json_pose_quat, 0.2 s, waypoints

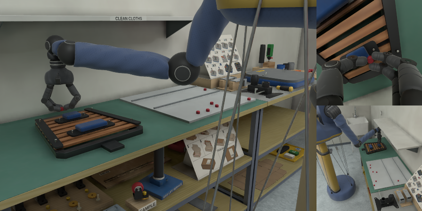R 826 -217 837, -1 0 -100, 87 50 -1, 5, tips 0 -16 158, 15 15 160, -15 10 160. Base. Camera 82 763 1199, 30 -91 -28, -95 -32 0
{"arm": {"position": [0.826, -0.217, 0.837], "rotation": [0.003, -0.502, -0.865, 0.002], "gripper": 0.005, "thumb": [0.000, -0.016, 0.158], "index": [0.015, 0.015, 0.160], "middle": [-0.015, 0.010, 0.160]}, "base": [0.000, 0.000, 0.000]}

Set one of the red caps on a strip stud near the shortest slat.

{"arm": {"position": [0.894, -0.177, 0.833], "rotation": [0.001, -0.515, -0.857, -0.001], "gripper": 0.000, "thumb": [0.000, -0.015, 0.157], "index": [0.015, 0.013, 0.159], "middle": [-0.015, 0.008, 0.159]}}
